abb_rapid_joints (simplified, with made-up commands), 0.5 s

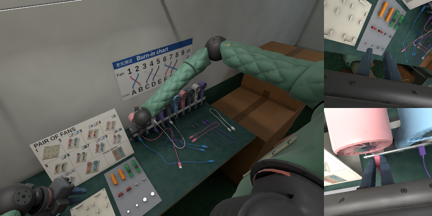R joints 91 9 -117 100 -125 68 -74, 739 160 121, 47 -1 -88, -2 -100 0, 11. L joints 108 104 -118 127 -75 66 -146, 486 513 255, 14 -48 -87, 24 -83 50, 24. Torso joints 793. Base. Camera 122 372 842, 64 -40 -66, -57 -82 -5
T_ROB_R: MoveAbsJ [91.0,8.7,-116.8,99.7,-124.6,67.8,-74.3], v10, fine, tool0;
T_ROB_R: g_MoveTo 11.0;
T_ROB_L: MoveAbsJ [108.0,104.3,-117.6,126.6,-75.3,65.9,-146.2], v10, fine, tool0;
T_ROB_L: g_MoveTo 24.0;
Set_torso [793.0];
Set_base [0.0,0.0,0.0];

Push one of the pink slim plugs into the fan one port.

T_ROB_R: MoveAbsJ [90.8,8.6,-116.7,98.1,-124.2,67.0,-75.6], v20, fine, tool0;
T_ROB_R: g_MoveTo 0.0;
T_ROB_L: MoveAbsJ [108.0,104.0,-117.7,126.4,-75.2,65.8,-146.3], v10, fine, tool0;
